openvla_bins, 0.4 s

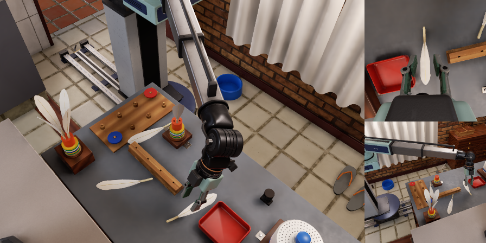R 25 221 913, -33 74 58, -54 -66 53, 37. Base. Camera 915, 1 -63 -78

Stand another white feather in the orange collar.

129 129 129 128 129 128 100 128 128 128
